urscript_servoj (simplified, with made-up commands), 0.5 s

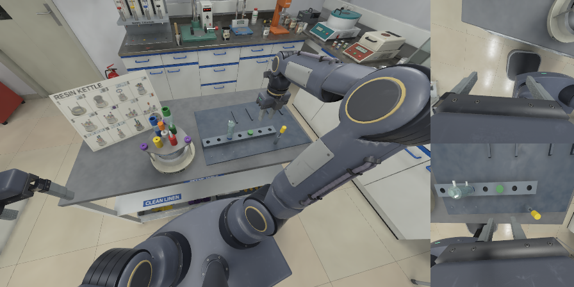R joints -12 4 -33 96 -16 74 -12, 373 -398 216, 0 1 -100, -8 -100 -1, 36. L joints -22 -19 -20 106 -26 93 2, 271 339 286, 0 0 -100, 0 -100 0, 110. Torso joints 486. Base. Head -22 55. Camera 38 -27 659, 53 -21 -82, -37 -93 0
right: servoj([-0.2083, 0.0779, -0.5749, 1.6683, -0.2866, 1.2958, -0.2178])
right: rq_move(171)
left: servoj([-0.3825, -0.3287, -0.3480, 1.8416, -0.4602, 1.6246, 0.0310])
left: rq_move(0)
set_torso([0.486])
set_base([0.000, 0.000, 0.0000])
set_head([-0.3839, 0.9598])

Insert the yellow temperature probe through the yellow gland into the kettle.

right: servoj([0.0263, 0.1491, -0.7012, 1.5944, -0.1775, 1.2085, -0.5357])
set_base([0.000, 0.000, 0.0003])
